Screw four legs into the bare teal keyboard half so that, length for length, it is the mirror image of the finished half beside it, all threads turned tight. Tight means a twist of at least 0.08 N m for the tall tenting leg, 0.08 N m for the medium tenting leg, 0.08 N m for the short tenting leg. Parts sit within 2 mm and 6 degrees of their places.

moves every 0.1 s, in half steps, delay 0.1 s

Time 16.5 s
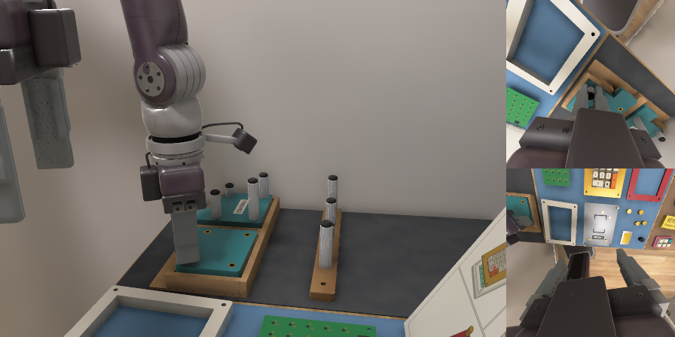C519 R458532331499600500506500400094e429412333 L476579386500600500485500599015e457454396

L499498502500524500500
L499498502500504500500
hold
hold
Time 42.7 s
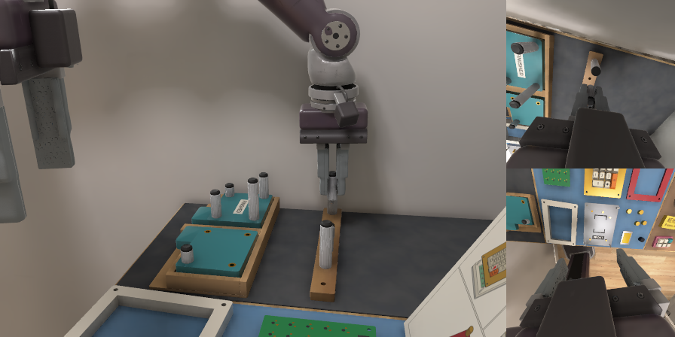C519 R458532331499600500506500400094e428412333 L528569419501600500599499488015e471474423

L433430485499470502500
L407460477499470502500
L394484472501470503500
L390498470501468503500
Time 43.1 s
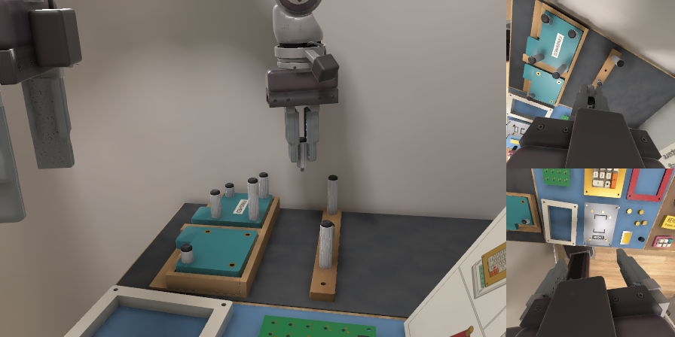C519 R458532331499600500506500400094e428412333 L514557416501600500599499510015e464452422

L389500472499468502500
L389502472499470502500
L394508472499470502500
L413532479499474502500
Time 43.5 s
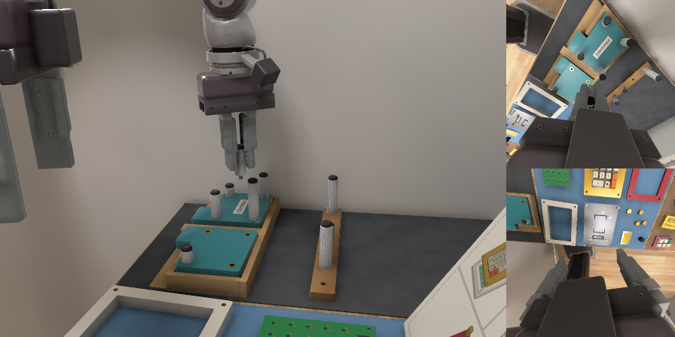C519 R458532331499600500506500400094e428412333 L491557409501600500595499532015e456440417

L442556485499478502500
L470560492
Re498500499 L489548499e528532491
L496526500
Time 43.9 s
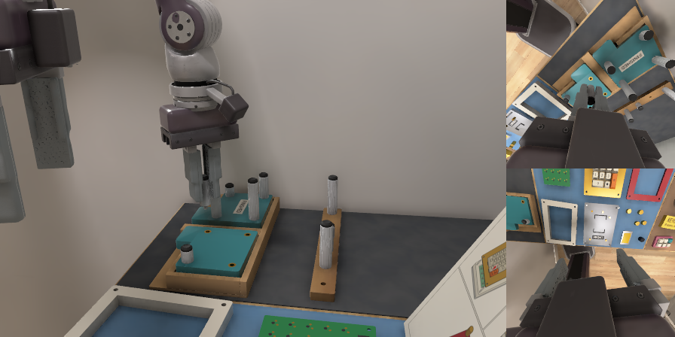C519 R458532331499600500506500400094e428412333 L481568407500600500590500544015e455444413

hold
hold
L497496501500498500500
hold
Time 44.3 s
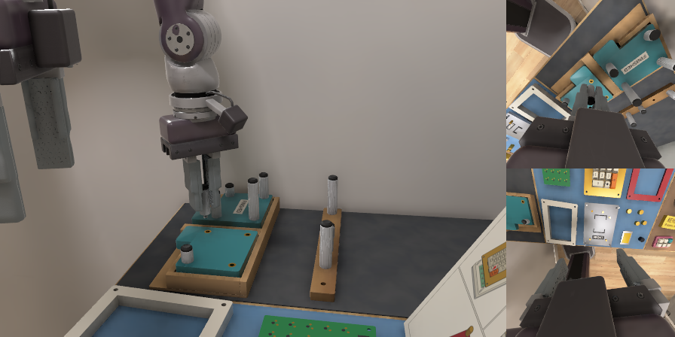C519 R458532331499600500506500400094e428412333 L481570407500600500590500544015e458446412

hold
hold
hold
L498512503
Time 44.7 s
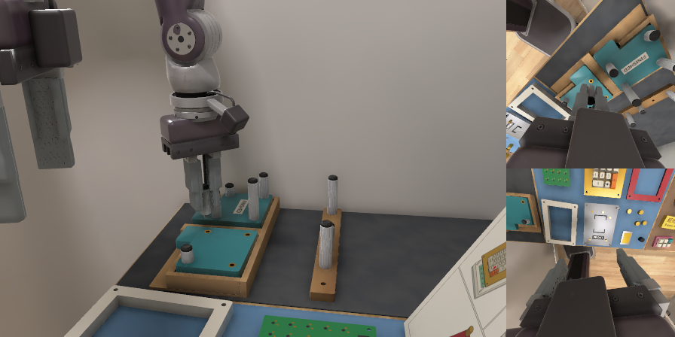C519 R458532331499600500506500400094e428412333 L481570407500600500589500545015e458446412

L500524504
L501524503
L499518502
L497514501
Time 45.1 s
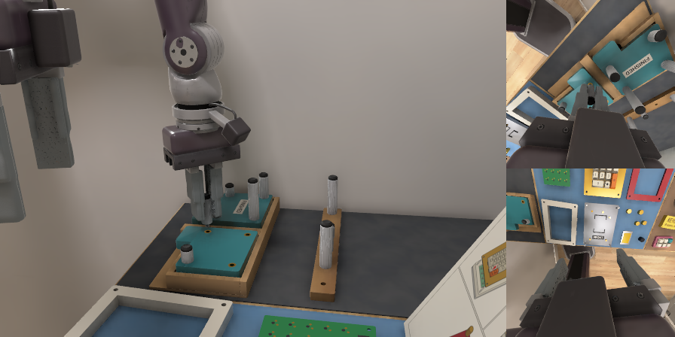C519 R458532331499600500506500400094e428412333 L481575407499600500589500545015e459450412

L498510499
L500510500
L500512500498508499500
L499512502498546499500
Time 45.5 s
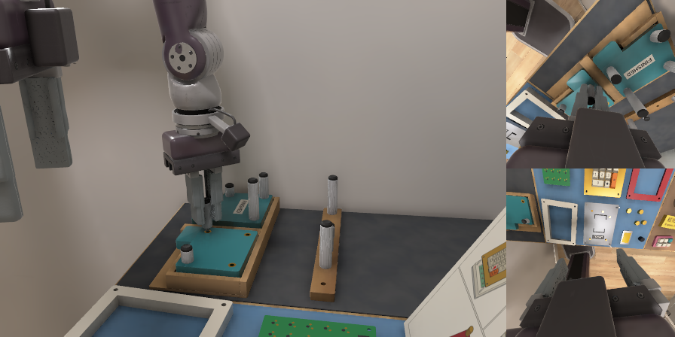C519 R458532331499600500506500400094e428412333 L481576407500600501590500544015e460451412

L499512502500588500500
L499512502502608501500
L499512502500612500500
L499510502500614500500
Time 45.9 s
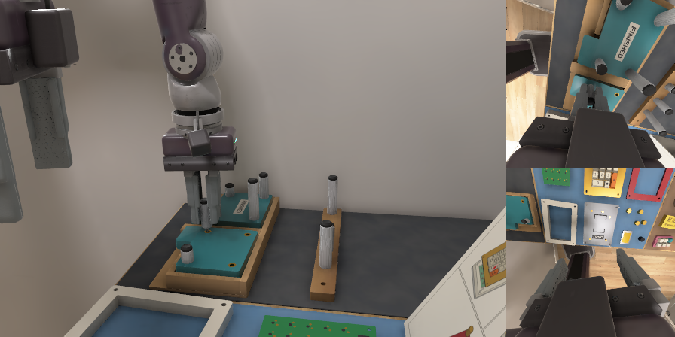C519 R458532331499600500506500400094e428412333 L481576407500600500599500483015e460451412

L501510503501614498500
L502510501501614498500
L502510501500614500500
L503510502500614500500
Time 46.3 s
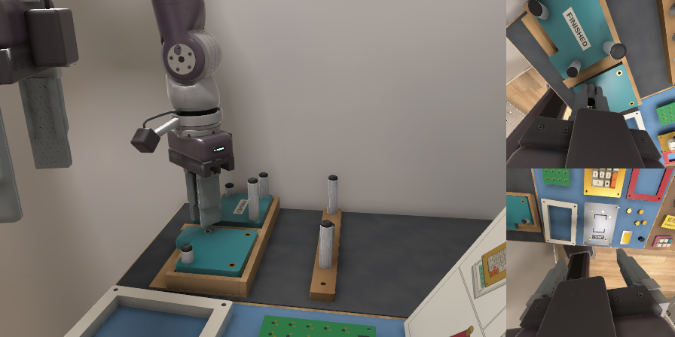C519 R458532331499600500506500400094e428412333 L480576407500600500554500416015e460452412

L503510502501614498500
L499502502501612498500
L499500502501612498500
L499500502501612498500
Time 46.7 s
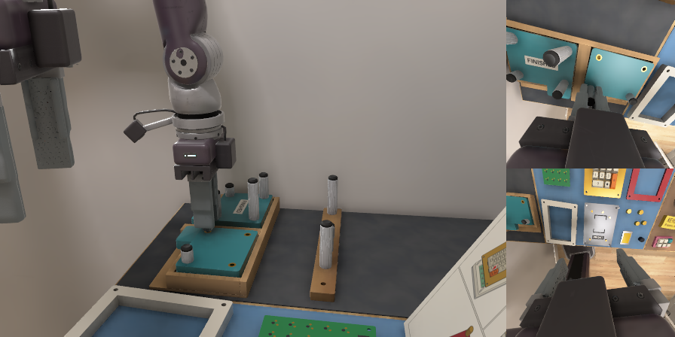C519 R458532331499600500506500400094e428412333 L481577407500600500474500404015e460452412

L500500500503614499500
L500500500503612499500
L500500500501612498500
L499500502501612498500
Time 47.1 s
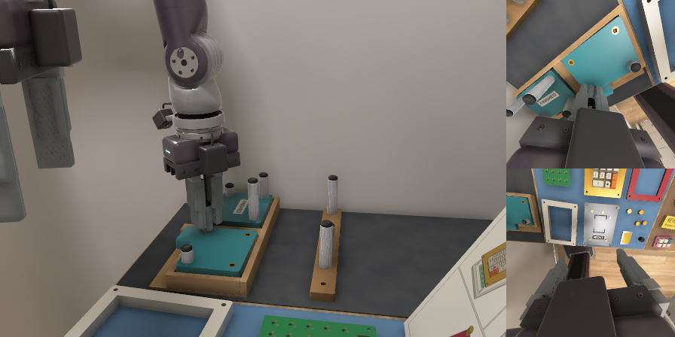C519 R458532331499600500506500400094e428412333 L481577407500600500411500455015e460452412

L499500502503614499500
L499500502503614499500
L499500502501612498500
L497500501501612498500
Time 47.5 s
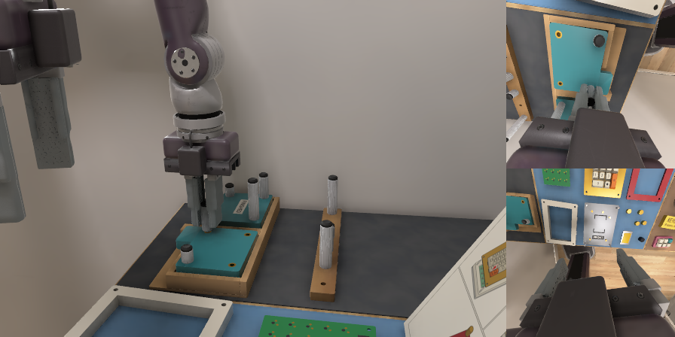C519 R458532331499600500506500400094e428412333 L481577407499600500407500536015e460452412

L497500501501612498500
L497500501501612498500
L497500501501606498500
L497500501501566498500
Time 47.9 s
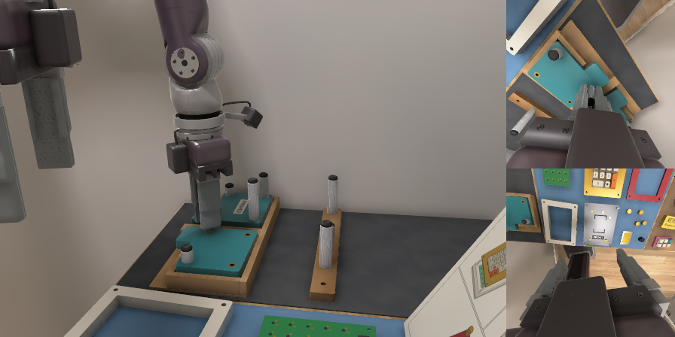C519 R458532331499600500506500400094e428412333 L481577407500600500463500593015e460452412

L497500501500524500500
hold
hold
L497500501500496500510
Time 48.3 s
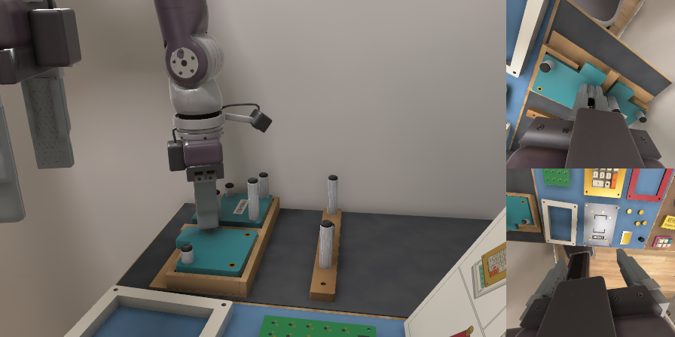C519 R458532331499600500506500400094e428412333 L481577407500600500482500598015e460452412

L497500501500488500509
L499500502500450500500
L499498502498410499500
L497498501498392499500
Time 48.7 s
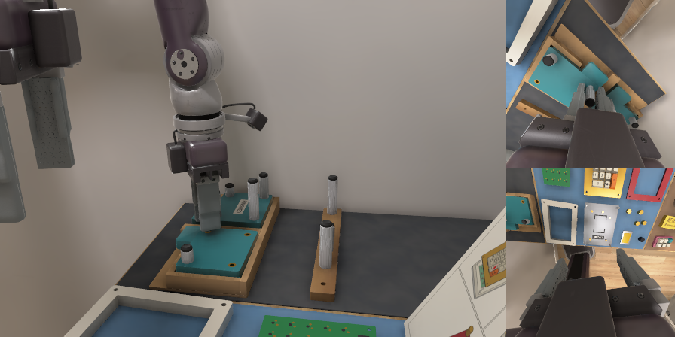C519 R458532331499600500506500400094e428412333 L481578407500600500458500591024e461453412

L497498501500390500500
L498498499500388500500
L500498500498388499500
L499498502498388499500
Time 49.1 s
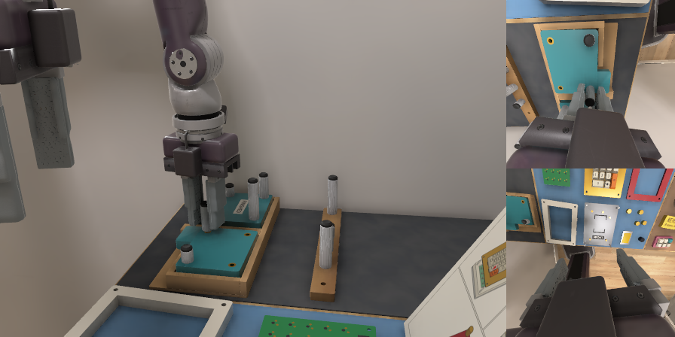C519 R458532331499600500506500400094e428412333 L481577407500600500405500531024e460453412

L497498501500388500500
L497500501499388502500
L497500501497388501500
L497498501498388499500
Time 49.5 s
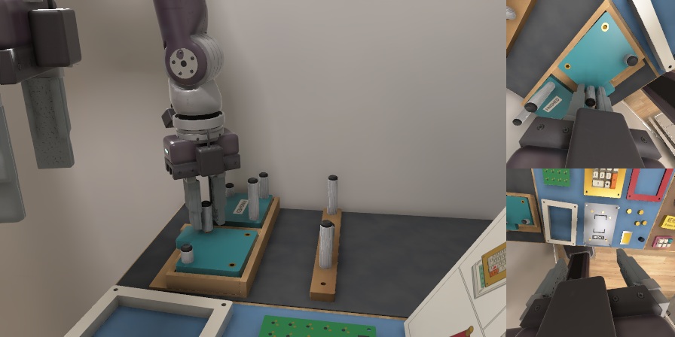C519 R458532331499600500506500400094e428412333 L481578407500600500413500451024e460453412

L499498502500388500500
L499498502500388500500
L497498501500388500500
L498498499498390499500
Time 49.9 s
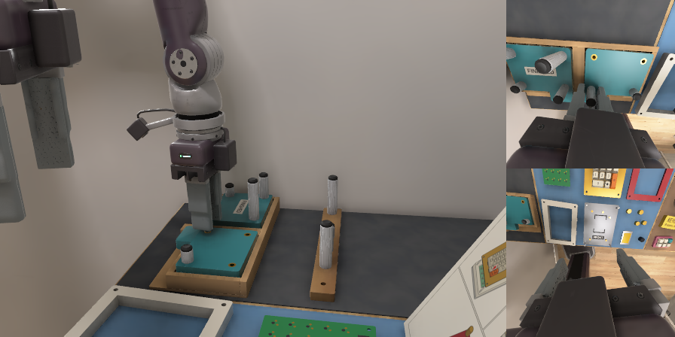C519 R458532331499600500506500400094e428412333 L481577407500600501478501402024e460453412

L498500499498390499500
L497500501498388499500
L497498501497388501500
L499498502497388501500
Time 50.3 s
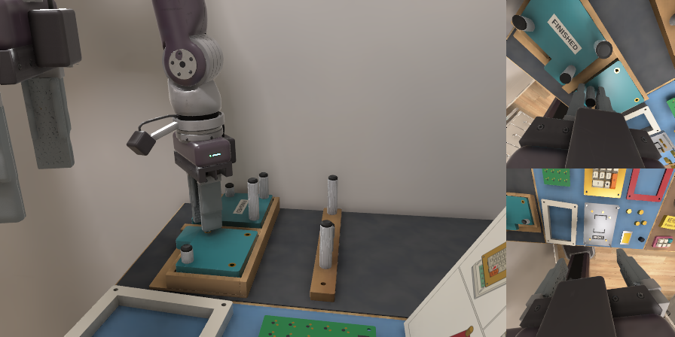C519 R458532331499600500506500400094e428412333 L481578407500600500557500418024e460453412

L499498502500388500500
L497498501500388500500
L497498501498388499500
L497498501498388499500
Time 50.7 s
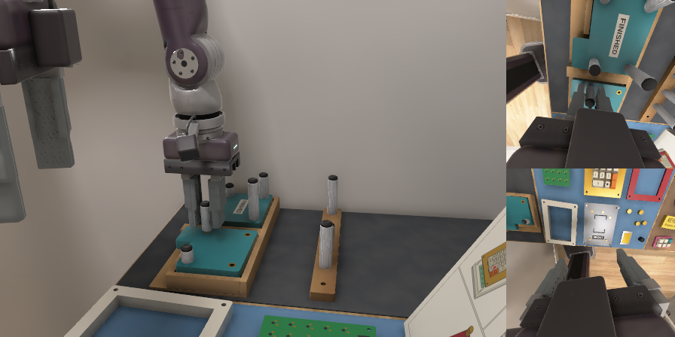C519 R458532331499600500506500400094e428412333 L481577407500600500599500487024e460453412

L497498501500390500500
L498498499500390500500
L500500500498396499476
L499500502498432499500
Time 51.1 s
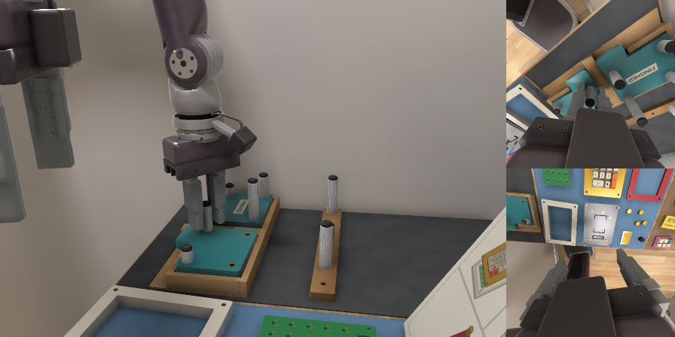C519 R458532331499600500506500400094e428412333 L481577407500600500578500563024e460453412

L499498502500480500500
L499498502500538500500
L499498502500586500500
L499498502501610498500
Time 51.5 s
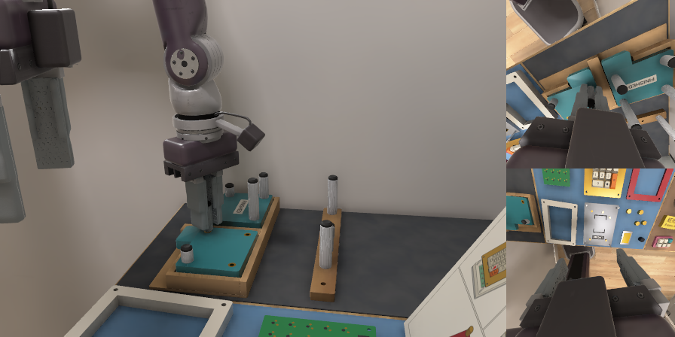C519 R458532331499600500506500400094e428412333 L481578407500600500578500563015e460453412

L499498502503614499500
L499498502503614499500
L499498502501614498500
L499498502500612500500
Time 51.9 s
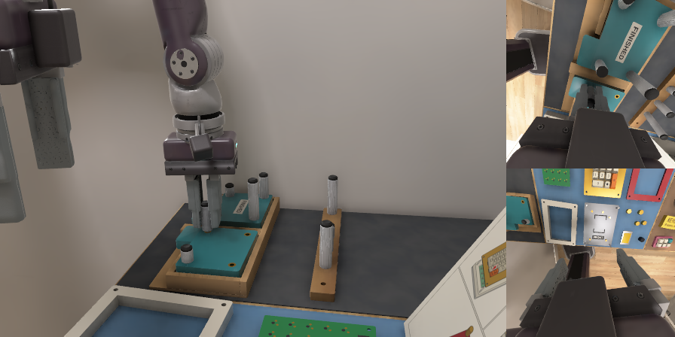C519 R458532331499600500506500400094e428412333 L481578407500600500599500484015e460453412

L499498502503612499500
L497498501501612498500
L497498501500614500500
L499498502500612500500
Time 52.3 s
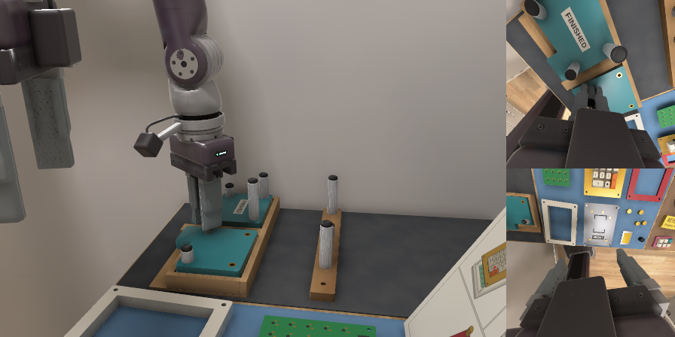C519 R458532331499600500506500400094e428412333 L481578407500600500554500416015e460453412

L499498502501612498500
L497498501501612498500
L497498501501614498500
L499498502503612499500
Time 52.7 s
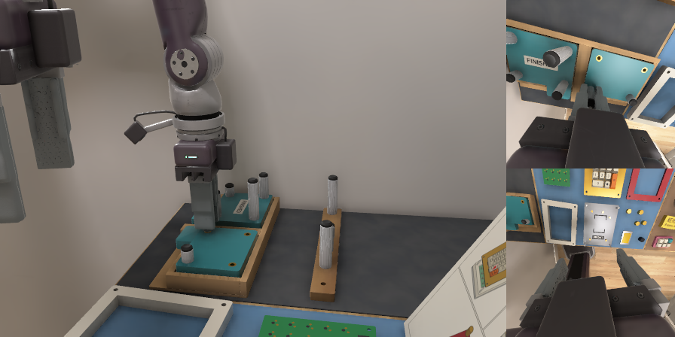C519 R458532331499600500506500400094e428412333 L481578407500600500474500403015e460453412

L499498502503612499500
L499498502501612498500
L499498502501614498500
L499498502503614499500
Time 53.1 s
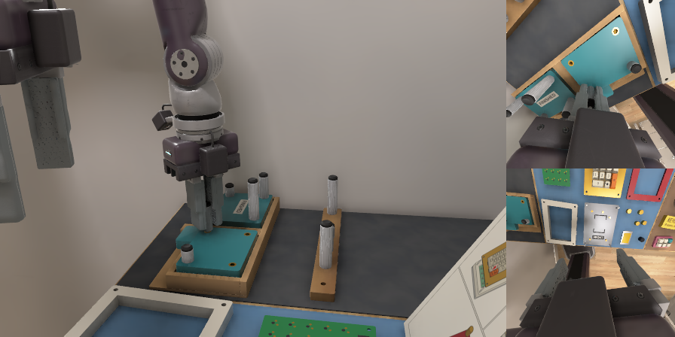C519 R458532331499600500506500400094e428412333 L481578407500600500411500454015e460453412

L499498502503612499500
L499498502501612498500
L499498502501614498500
L499498502501614498500
